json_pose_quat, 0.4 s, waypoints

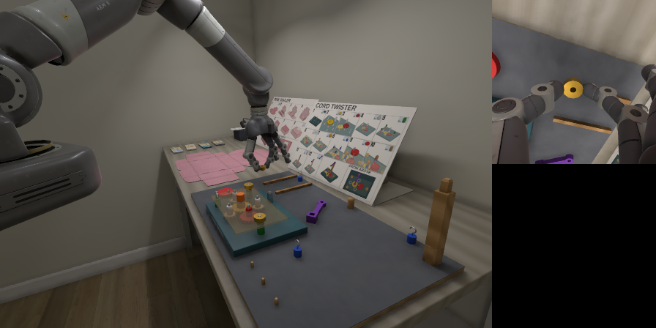R 685 -124 83, 1 0 -100, 93 -36 1, 24, tips 0 -26 176, 30 95 176, 0 21 178, -30 99 175. Base. Camera -63 -547 374, 79 52 -32, 53 -85 -8
{"arm": {"position": [0.685, -0.124, 0.083], "rotation": [0.001, 0.825, 0.565, 0.004], "gripper": 0.024, "thumb": [0.000, -0.026, 0.176], "index": [0.030, 0.095, 0.176], "middle": [0.000, 0.021, 0.178], "ring": [-0.030, 0.099, 0.175]}, "base": [0.000, 0.000, 0.000]}

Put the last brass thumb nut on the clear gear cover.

{"arm": {"position": [0.589, -0.119, 0.098], "rotation": [0.001, 0.733, 0.680, 0.002], "gripper": 0.009, "thumb": [0.000, -0.022, 0.174], "middle": [0.000, 0.013, 0.175], "ring": [-0.030, 0.094, 0.176]}, "base": [0.000, 0.000, -0.001]}
